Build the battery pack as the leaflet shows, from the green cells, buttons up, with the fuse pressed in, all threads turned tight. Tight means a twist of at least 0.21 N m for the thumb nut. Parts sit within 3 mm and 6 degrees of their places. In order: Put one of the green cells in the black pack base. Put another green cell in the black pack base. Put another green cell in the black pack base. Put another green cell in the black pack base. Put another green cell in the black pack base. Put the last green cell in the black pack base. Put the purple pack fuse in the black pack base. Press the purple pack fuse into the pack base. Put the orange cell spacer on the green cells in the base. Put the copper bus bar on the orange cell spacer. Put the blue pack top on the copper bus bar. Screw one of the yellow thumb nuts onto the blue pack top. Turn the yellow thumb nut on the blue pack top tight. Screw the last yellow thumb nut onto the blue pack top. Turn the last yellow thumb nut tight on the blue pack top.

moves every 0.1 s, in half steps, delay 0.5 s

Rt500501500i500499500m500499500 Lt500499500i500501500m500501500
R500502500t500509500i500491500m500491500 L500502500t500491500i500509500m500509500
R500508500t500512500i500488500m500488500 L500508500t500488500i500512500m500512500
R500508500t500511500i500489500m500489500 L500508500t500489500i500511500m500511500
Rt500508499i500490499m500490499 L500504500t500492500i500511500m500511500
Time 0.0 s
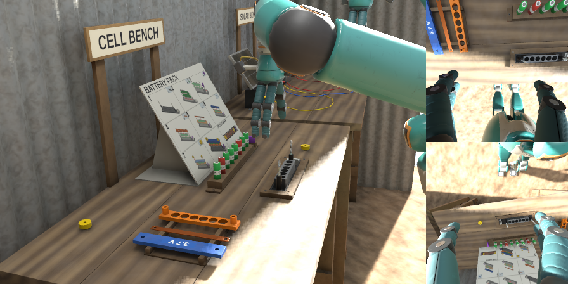C518 R591532535500600500456500410126t500425646i512574647m488574647e650492577 L530564480500600500543500590126t500575645i512426647m488426647e531514406

Rt500507500i500489500m500489500 Lt500493500i500511500m500511500
Rt500506500i500489500m500489500 Lt500494500i500511500m500511500
Rt500506500i500488500m500488500 Lt500494500i500511500m500511500
Rt500507500i500489500m500489500 Lt500494500i500511500m500511500
Rt500508500i500489500m500489500 Lt500493500i500511500m500511500 B502502498
Rt500508500i500488500m500488500 Lt500492500i500511500m500511500 B508507493
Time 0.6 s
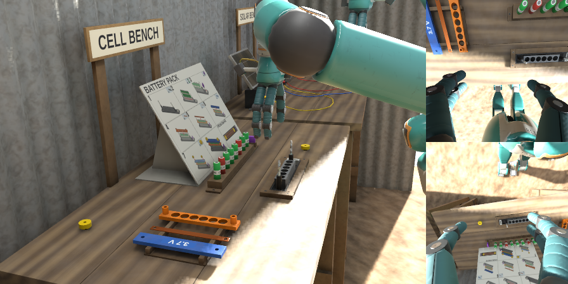C518 R591533535500600500456500410104t500439646i512559647m488559647e650492577 L530565480500600500543500590105t500562646i512440647m488440647e531514406

Rt500509500i500488500m500488500 Lt500491500i500512500m500512500 B518514485
Rt500509500i500489500m500489500 Lt500491500i500512500m500512500 B528521478
Rt500509500i500495500m500495500 Lt500491500i500505500m500505500 B535526472
R493502500t500511500i500496500m500496500 Lt500491500i500505500m500505500 B539529468
Rt500512500 Lt500489500 B540530467
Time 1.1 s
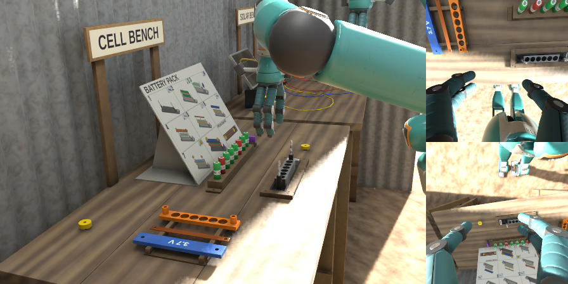C518 R591533535500600500456500410077t500449646i512543647m488543647e650492577 L530565480500600500543500590078t500552646i512457647m488457647e530514406

Rt500508498i500491498m500491498 Lt500497499i500504499m500504499 B538529469
Rt500502500i500499500m500499500 Lt500484496i500514497m500514497 B533525473
Rt500502500 Lt500497500i500501500m500501500 B526520478
Lt500486497i500508498m500508498 B517513485
Ri500501500m500501500 Lt500502501i500494501m500494501 B507506493
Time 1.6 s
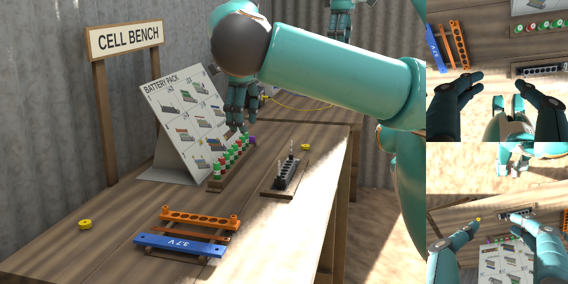C518 R578533536500600500448500414051t500462646i512530647m488530647e642492573 L513565486500600499551500586053t500539646i512469647m488469647e507514413

hold
hold
Lt500503501
hold
hold
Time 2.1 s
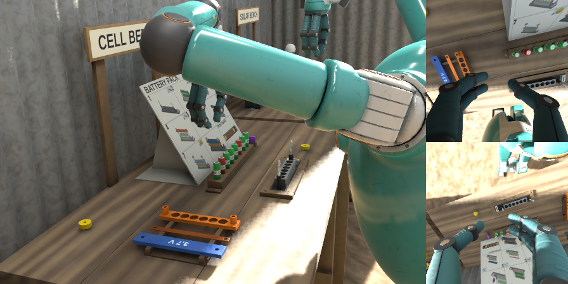C518 R565533539500600500440500420040t500470645i512528647m488528647e632492569 L495565495501600499559500581032t500527645i512477646m488477646e483514423

hold
hold
L495502478
L486504454
L479506429
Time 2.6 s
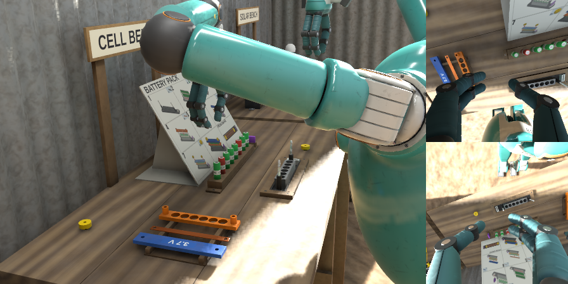C518 R566533539500600500440500420040t500471645i512528647m488528647e632492569 L496565495500600499559500581039t500529645i512473646m488473646e483514423

L475506413
L472506404
L470508403
L470508403
L470506403e535500402
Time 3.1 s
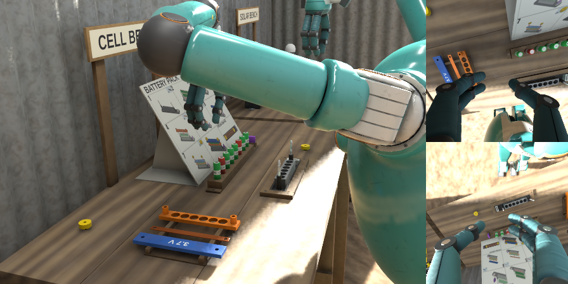C518 R566533539500600500440500420040t500471645i512528647m488528647e632492569 L494565490500600499559500581039t500529646i512473646m488473646e482515418

L472506404500502500500
L473508409
L479508429
L485502451
L492500474
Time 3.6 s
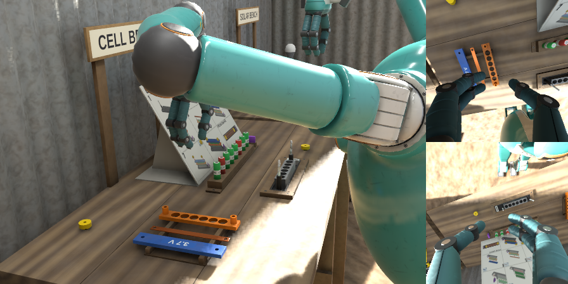C518 R566533538500600500440500420040t500471645i512528647m488528647e632492569 L487567465500600500559500581039t500529646i512473646m488473646e486517391

hold
hold
hold
hold
hold
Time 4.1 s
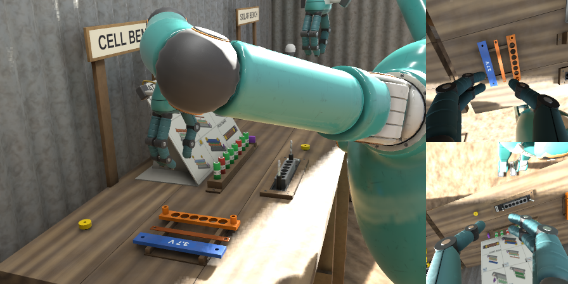C518 R566533538500600500440500420040t500471645i512528647m488528647e632492569 L480569444501600500560499580039t500529646i512473646m488473646e496517372

R502498501
R502496504502500501500
R504494505503500502500
R506492506503500502500
R508490507502498504500e516494493
R508488510502498504500e520492491
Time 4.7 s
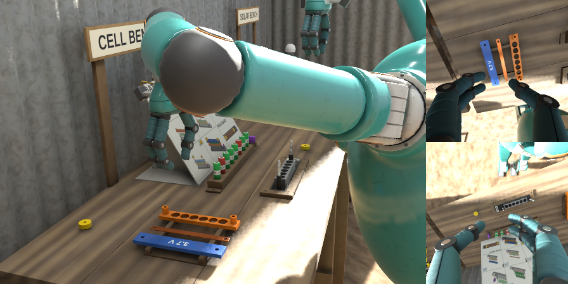C518 R566533538500600500440500420040t500471645i512528647m488528647e632492569 L480569443501600500560500580039t500529646i512473646m488473646e497517371

R510486511505500503500e519494492 L500500500
R510484511505500503500e517492494
R512484512506500506500e520492493
R513482513506498506500e526494492
R515482514506498506500e526496492
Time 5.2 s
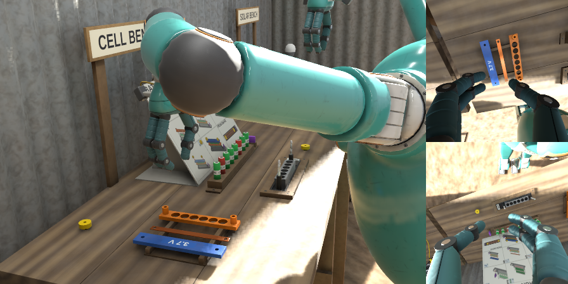C518 R567531540498600502441501419040t500471645i512528647m488528647e635491568 L480569443501600500560500580039t500529646i512473646m488473646e497517371

R515478514506498506500e527496493
R517478515506498506500e530494492
R519478516505498508500e533498492
R521478515505498508500e535500493
R523478516505498508500e535502493
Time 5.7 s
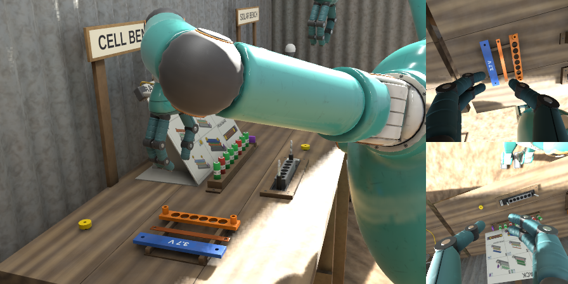C518 R570526544493600507442502419040t500471645i512528647m488528647e640489566 L480569443501600500560500580039t500529646i512473646m488473646e496518371

R523476516507498509500e536502494
R526478515507496509500e536506494
R526478515504496509500e536508494
R526478515504496509500e535512496
R527478514504494509500e534512497
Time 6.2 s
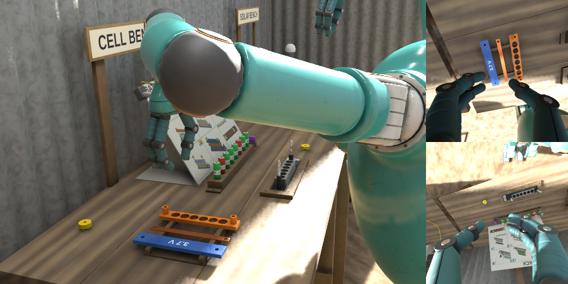C518 R575520548486598512443502418040t500471645i512528647m488528647e649489564 L480569443501600500560500580039t500529646i512473646m488473646e496518371

R528480515504492509500e535516500
R528482515504492509500e535518500
R527484514501492510500e531520502
R525484513501490510500e528522503
R524486510503490511500e527524505
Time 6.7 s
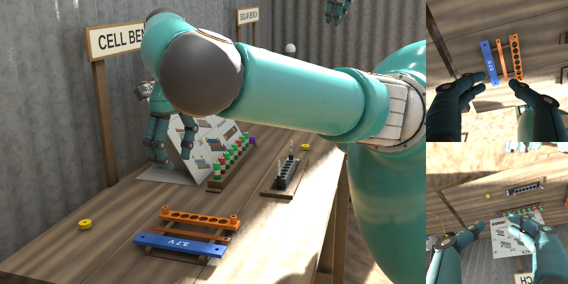C518 R582513552477596516446501416040t500471645i512528647m488528647e659490563 L480569443501600500560500580039t500529646i512473646m488473646e496518371

R523488509503488511500e524526507
R521488508501486510500e520524510
R519490507502484508500e514526511
R516492505504484509500e512526512
R513494505504482509500e508526514
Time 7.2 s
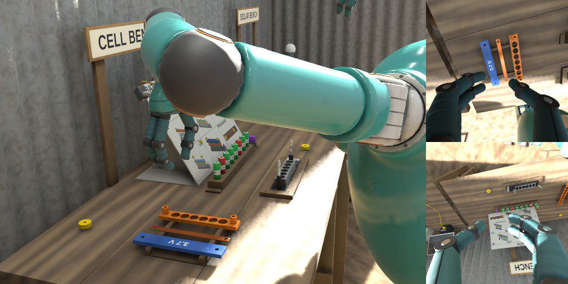C518 R589509556466593515453497412040t500471645i512528647m488528647e668496563 L480569443501600500560500580039t500529646i512473646m488473646e496518371

R512492503504482509500e506524513
R509494501503480507500e501522514
R507494497505478508500e497520517
R503492495505478508500e494518517
R500494493506476506500e490516517
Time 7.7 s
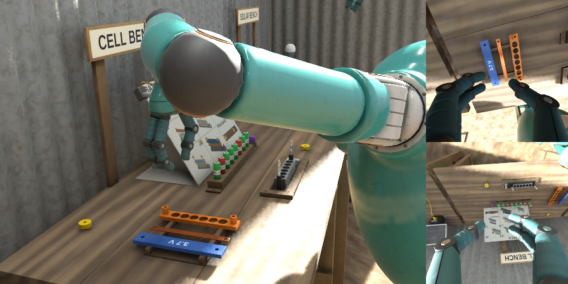C518 R594506558455589511467496406040t500471645i512528647m488528647e673504566 L480569443501600500560500580039t500529646i512473646m488473646e496518371

R496496495506474506500e484516519
R487494495508472507500e477514523
R470494496507468504500e458510531
R443500501503460502500e436506541
R412506503498456499500e413502544
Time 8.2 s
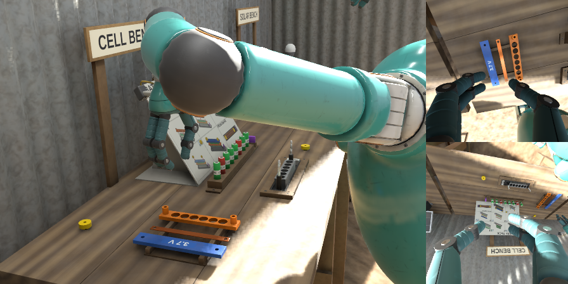C518 R596504557447585505487498401040t500471645i512528647m488528647e673510571 L480569443501600500560500580039t500529646i512473646m488473646e497517371

R387518502495456497500e398502541
R377526496496458495500e391502535
R377538491497462493500e394504525
R377548484497466493500e397504515
R379554476500468493500e395504507
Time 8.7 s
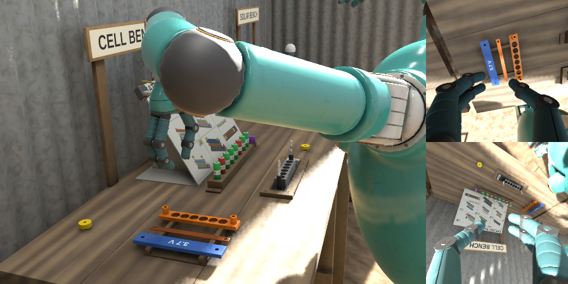C518 R586503556445583491519502402040t500471645i512528647m488528647e663513579 L480569443500600500560500580039t500529646i512473646m488473646e497517371

R386562469502468492500e395508500
R392568463504470493500e399508493
R397574457507472492500e406506486
R408572452509472493500e410504479
R416578450509474493500e415506475
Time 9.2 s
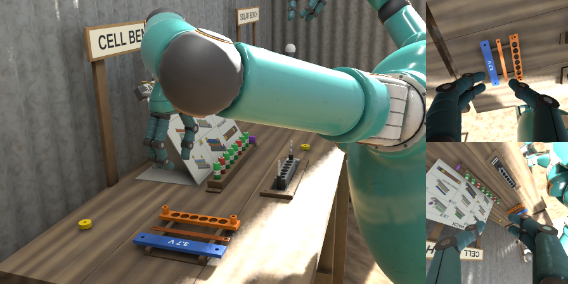C518 R553513553458585469553496415040t500471645i512528647m488528647e634513587 L480569443500600500560500580039t500529646i512473646m488473646e496518371

R425580450511474493500e418506469
R432578450513474494500e423506465
R439578450515476495500e429504462
R449580453515478495500e435504461
R455572454516476496500e440508460
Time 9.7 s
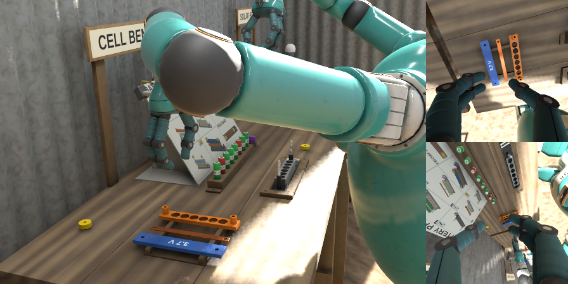C518 R526533542475590465575495434040t500471645i512528647m488528647e605515584 L480569443500600500560500580039t500529646i512473646m488473646e496518371

R462572458516476496500e443510459
R467568462515478498500e452504460
R471564466515480498500e456504460
R476558469515482498500e459502459
R481556473514482497500e463510464
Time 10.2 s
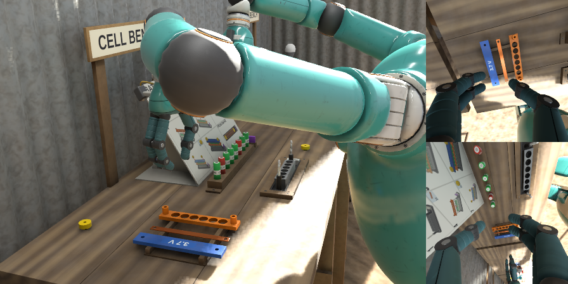C518 R509555529488595472588497453040t500471645i512528647m488528647e584516574 L480569443500600500560500580039t500529646i512473646m488473646e496518371

R482546475513482498500e469506465
R485544479513484498500e474502466
R487536483512486500500e478502471
R490534485510488499500e482506475
R493530489508490498500e486506480
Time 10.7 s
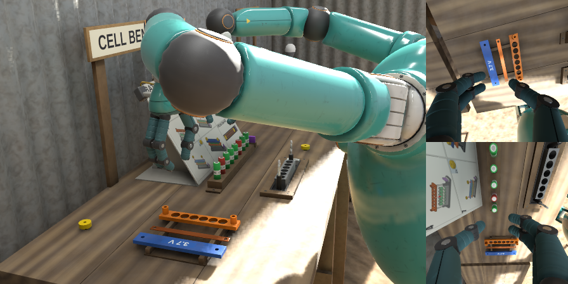C518 R501573520497599485596499471040t500471645i512528647m488528647e570518563 L480569443501600500560500580039t500529646i512473646m488473646e496518371

R493522491507490500500e486500480
R495518492506492501500
R496510495504496500500
R498508496503498499500
hold
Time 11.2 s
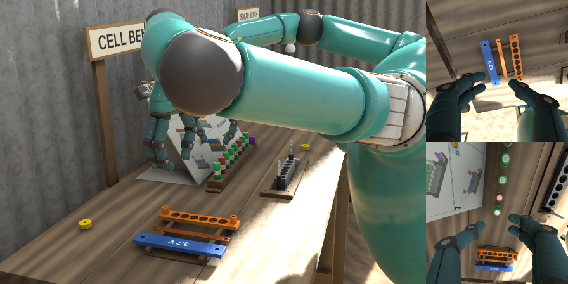C518 R498583515500600496599500485040t500471645i512528647m488528647e563520554 L480569443501600500560500580039t500529646i512473646m488473646e496518371

hold
hold
R502520504t500505500i500495500m500495500
R505540508
R503546507t500505500i500495500m500495500
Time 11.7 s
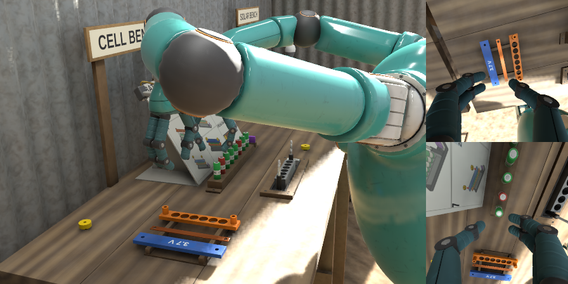C518 R496587514500600500600500490040t500471645i512528647m488528647e561520551 L480569443501600500560500580039t500529646i512473646m488473646e496518371

R501540503t500504499i500497499m500497499
R500534500t500513496i500490497m500490497
R500528500t500505499i500496499m500496499
R500516500t500509497i500492498m500492498
Rt500494502i500504502m500504502
hold
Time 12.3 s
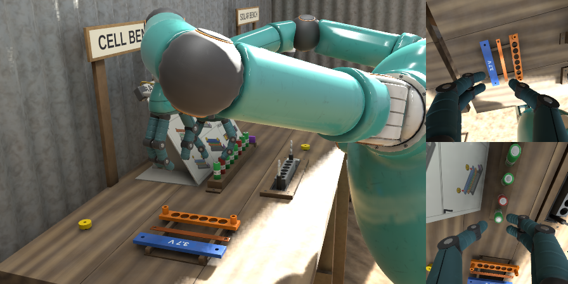C518 R497594515500600500599500490031t500475645i512523647m488523647e560524552 L480569443501600500560500580039t500529646i512473646m488473646e496518371

hold
hold
Rt500504501i500495500m500495500
hold
Rt500505500
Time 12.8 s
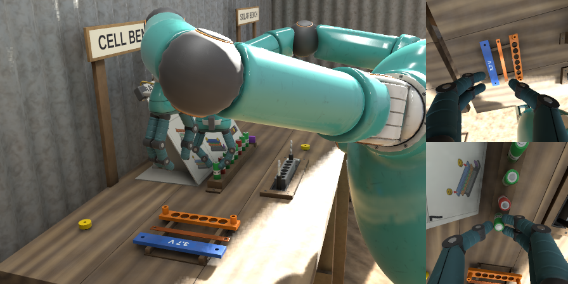C518 R497600515500600500600500490014t500485643i512516645m488516645e560527552 L480569443501600500560500580039t500529646i512473646m488473646e496518371

Rt500506500i500495500m500495500
Rt500506500i500495500m500495500
Rt500505500i500495500m500495500
Rt500501500i500499500m500499500
Rt500507497i500495498m500495498
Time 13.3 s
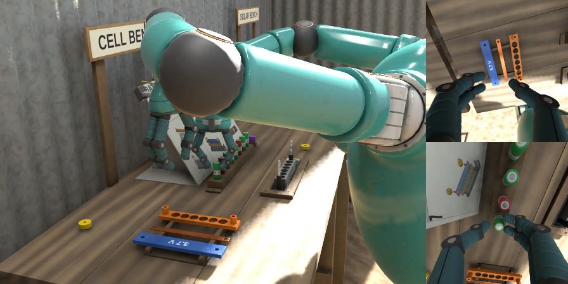C518 R497600515500600500600500490020t500481646i512518647m488518647e560527552 L480569443501600500560500580039t500529646i512473646m488473646e496518371

Rt500513494i500491496m500491496
Rt500517492i500487495m500488495
R500490500i500488495m500488495
R500468500i500487495m500487495
R514454497
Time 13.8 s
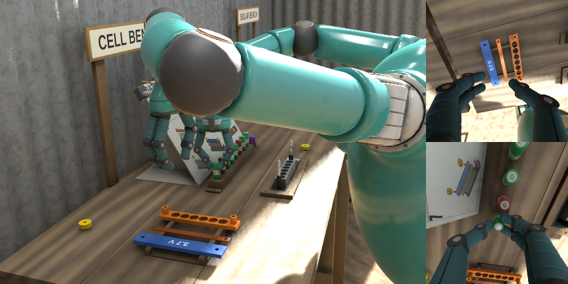C518 R497600515500600500600500490011t500486646i512513647m488513647e560527552 L480569443501600500560500580039t500529646i512473646m488473646e496518371

R538454490
R563468489
R583484494
R597494498500500500500
R601498502501500503500e553472548
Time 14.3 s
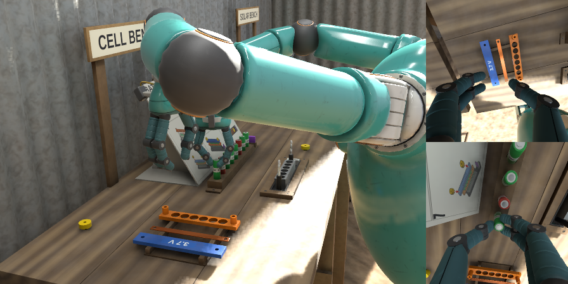C518 R497597515500600500600500490007t500488645i512513647m488512646e560525552 L480569443501600500560500580039t500529646i512473646m488473646e496518371

R596500499e551474543
R589504495e542482532
R572506489
R551510484
R532510486
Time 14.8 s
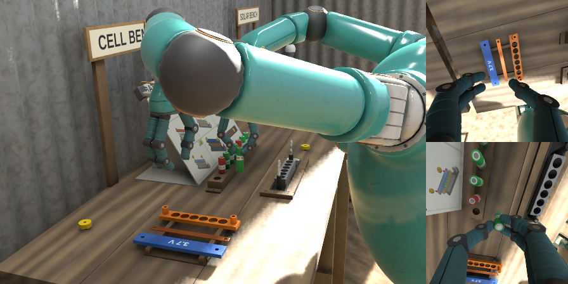C518 R515590513499600500600501490007t500488645i512512647m488512646e570517562 L480569443501600500560500580039t500529646i512473646m488473646e496518371

hold
hold
R500500500
hold
R498502499499500497500
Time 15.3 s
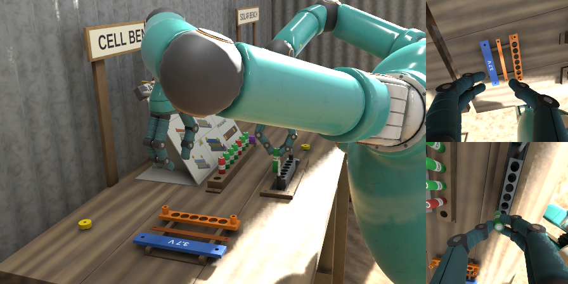C518 R537591510498600500599502490007t500488645i512512647m488512646e579513569 L480569443501600500560500580039t500529646i512473646m488473646e496518371

R497506498501500494500
R498516499501500494500
R499528502
R499534502
R500534500
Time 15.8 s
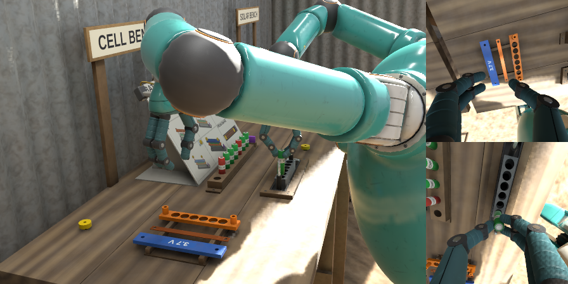C518 R538592510499600500599501490007t500488645i512512647m488512646e579513569 L480569443501600500560500580039t500529646i512473646m488473646e496518371

R500526500
R500514500
hold
hold
Rt500508497i500493498m500494498
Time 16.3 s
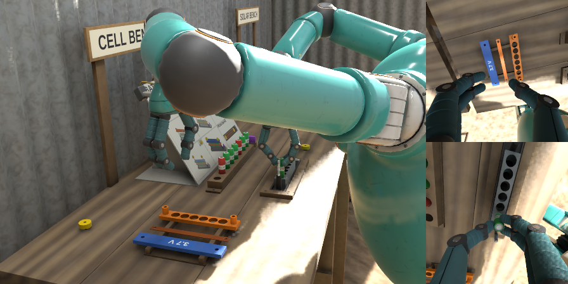C518 R538598510502600500599498490007t500488645i512512647m488512646e576516568 L480569443501600500560500580039t500529646i512473646m488473646e496518371

Rt500501500i500499500m500499500
Rt500498500i500501500m500501500
Rt500497500i500503500m500503500
Rt500497500i500504500m500504500
Rt500493500i500508500m500508500
Rm500507500
Rt500495500i500504500m500504500
hold
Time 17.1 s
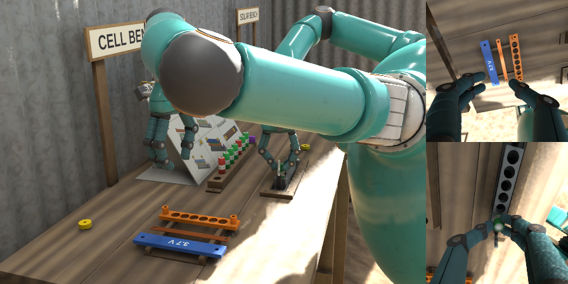C518 R538600510502600500599498490010t500486646i512513647m488513647e576518568 L480569443501600500560500580039t500529646i512473646m488473646e496518371

hold
R500486500
R500464500
R492446505
R478438513
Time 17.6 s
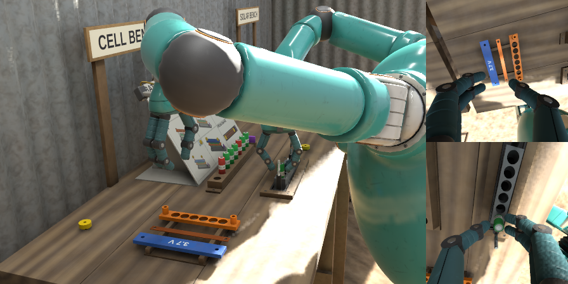C518 R538601510502600500599498490025t500479646i512521647m488521647e576518568 L480569443501600500560500580039t500529646i512473646m488473646e496518371

R457450528e510478499
R431474545e498496496
R416496555e489516498
R412502557499500502500e483522494
R411502559
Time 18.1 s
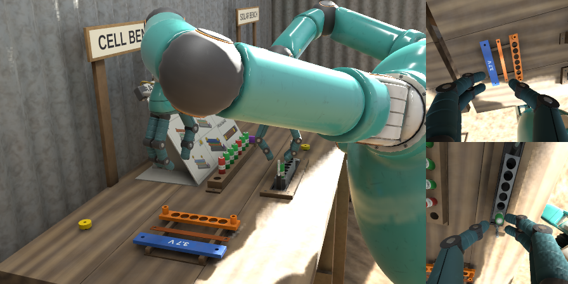C518 R537592510502600501599498490026t500478646i512521647m488521647e577515569 L480569443500600500560500580039t500529646i512473646m488473646e496518371

R414506558
R431520545501500503500
R457542528
R480554514
R493552503
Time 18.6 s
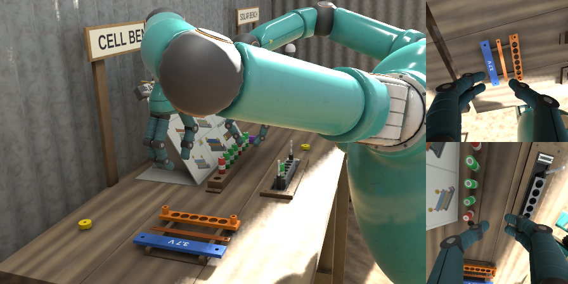C518 R517587524502600500599498490026t500478646i512521647m488521647e576515567 L480569443500600500560500580039t500529646i512473646m488473646e496518371

R500538500
hold
hold
hold
hold
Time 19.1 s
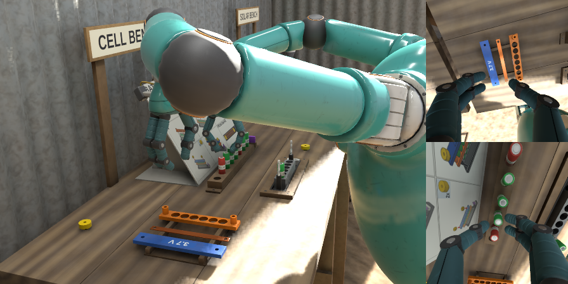C518 R504596533501600500600499490026t500478646i512521647m488521647e570524564 L480569443501600500560500580039t500529646i512473646m488473646e496518371

Rt500505500i500495500m500496500
Ri500494500m500495500
Rt500506500i500494500m500495500
Rt500506500i500494500m500495500
Rt500505500i500494500m500495500
Rt500505500i500494500m500495500
Rt500502499i500498499m500499499
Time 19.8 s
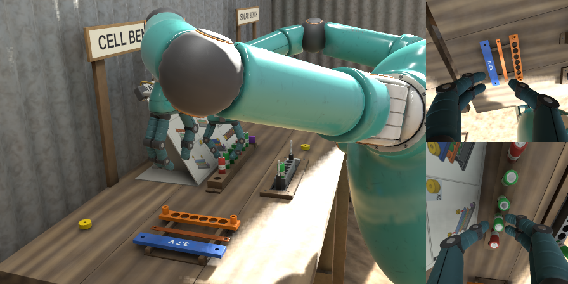C518 R504600533500600500600500490024t500479646i512520647m488520647e569526565 L480569443501600500560500580039t500529646i512473646m488473646e496518371

R500502500t500507497i500495498m500495498
Rt500513494i500490496m500491496
Rt500517492i500487494m500487495
R500496500
R498480499m500487495
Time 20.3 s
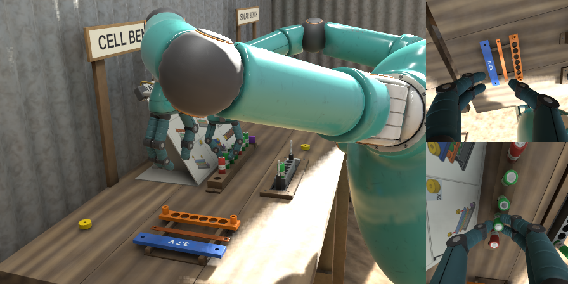C518 R504600533500600500600500490010t500486646i512513648m488514647e569526565 L480569443501600500560500580039t500529646i512473646m488473646e496518371

R502462497
R521454492
R545458483
R566474472
R581488462e534470521
